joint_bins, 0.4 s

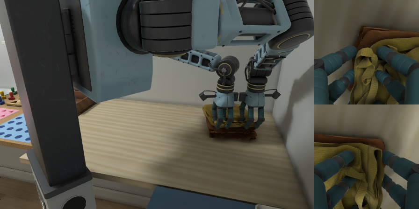R joints 92 21 -126 69 -73 54 -11, 559 -143 64, 5 6 -100, -60 -80 -7, 31, tips 19 -24 131, 19 23 131, -19 23 131, -19 -23 132. L joints 72 -7 -96 59 -108 80 123, 473 -77 65, 5 6 -100, 59 80 7, 25, tips 18 20 131, 19 -20 131, -19 -20 131, -19 20 132. Torso joints 756. Base. Camera -195 -556 465, 56 74 -38, 79 -61 -2

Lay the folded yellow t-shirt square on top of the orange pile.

129 129 128 130 128 128 129 71 128 128 128 128 129 128 128 130 128 128 128 128 128 128 128 128 128 128 128 56 128 128 128 128 128 128 128 128 128 128 127 127 128 128 128 128
